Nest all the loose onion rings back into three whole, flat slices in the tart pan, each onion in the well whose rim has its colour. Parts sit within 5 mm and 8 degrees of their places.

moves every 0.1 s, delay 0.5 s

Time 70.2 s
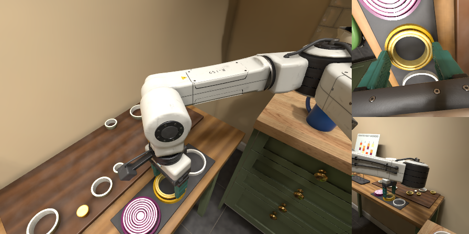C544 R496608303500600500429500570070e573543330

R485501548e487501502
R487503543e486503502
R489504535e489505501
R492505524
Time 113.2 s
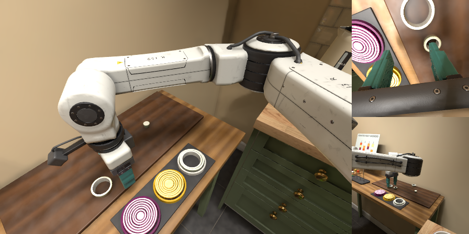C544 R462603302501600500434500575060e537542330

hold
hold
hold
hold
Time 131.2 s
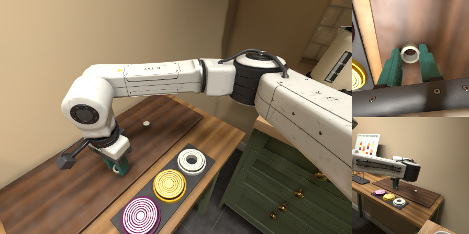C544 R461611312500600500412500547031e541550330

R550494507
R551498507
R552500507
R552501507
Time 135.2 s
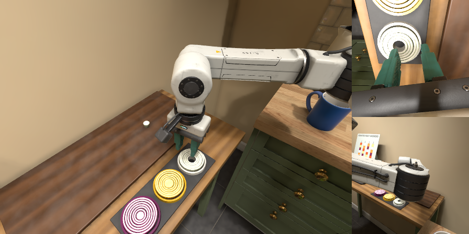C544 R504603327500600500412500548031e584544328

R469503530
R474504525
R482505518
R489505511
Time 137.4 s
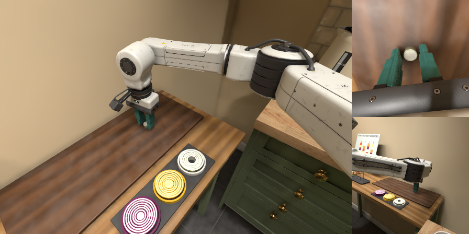C544 R474611355500600500412500548031e552546331

hold
R500490499
R503481497
R513478488e517494501
R524482477
R532488470
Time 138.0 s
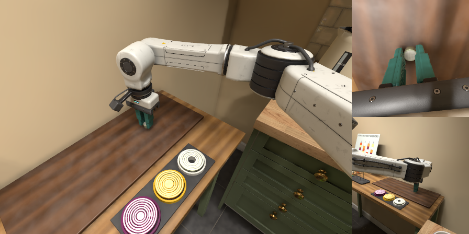C544 R474611355500600500412500548021e552546331

R536494466
R538498464
R539500464
R539501464
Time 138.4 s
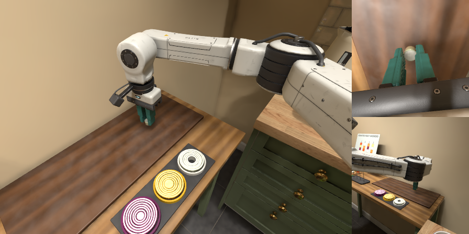C544 R479603350500600501412500548021e560544332

R537503464
R533506468e532507488
R527508474e527511488
R518510483e518510491
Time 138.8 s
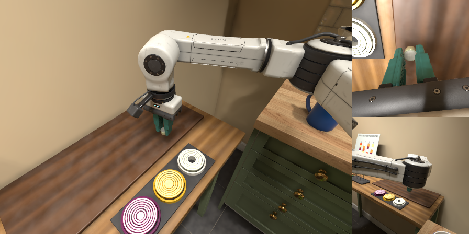C544 R495602336500600501412499548021e577543330

R510510490e509506495
R504507496
hold
R500500500
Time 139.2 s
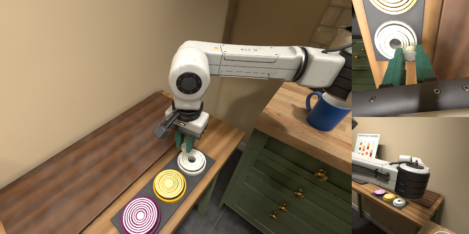C544 R509604323500600501412499548021e592546325

hold
hold
R499504499
R499509499
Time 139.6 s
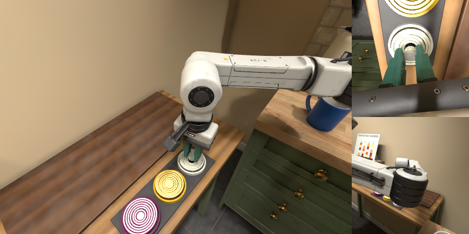C544 R512607320500600500412500548021e594548323

R500511499
R500509500500500500506
R500505500
R500502500
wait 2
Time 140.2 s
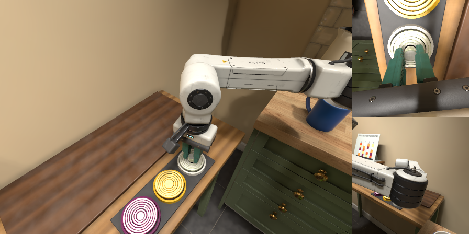C544 R511609320500600500412500548021e594550323

hold
hold
hold
R500493500500500500540
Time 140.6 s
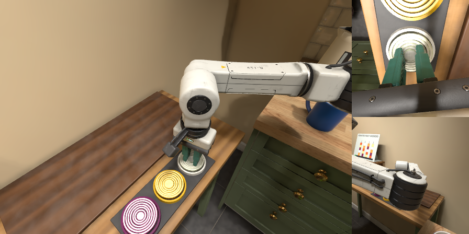C544 R511611320500600500412500548023e594550323

R500484500500500500540
R500474500500500500540
R500467500500500500540
R500462500500499500540
R500461499
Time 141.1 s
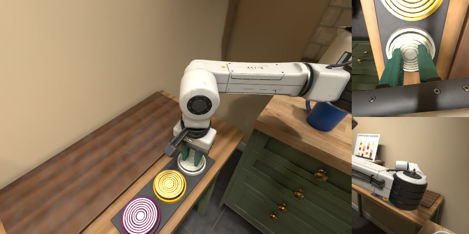C544 R511610320500600500412500548035e594550323

R500465499
R500471500e500488501
R500479500e499492501
R500486500
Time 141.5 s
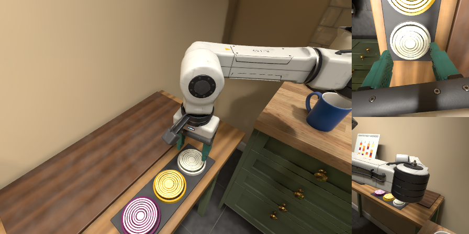C544 R511597320500600500412500547071e594542324

R500493500
hold
hold
hold
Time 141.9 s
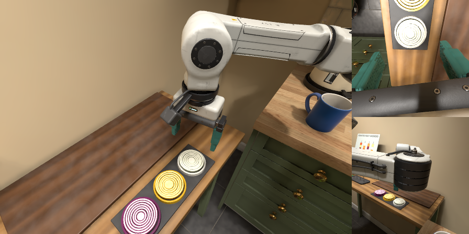C544 R511585320500600500412500547093e593536325

hold
hold
hold
hold
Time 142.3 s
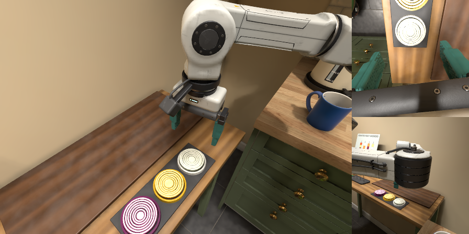C544 R511582320500600500412500547093e593533325

hold
hold
hold
hold
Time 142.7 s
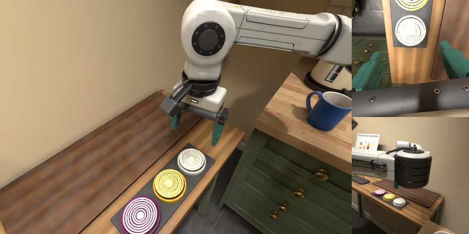C544 R511582320500600500412500547093e593533325

hold
hold
hold
hold
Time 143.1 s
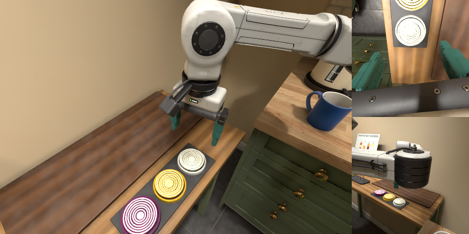C544 R511582320500600500412500547093e593533325

done
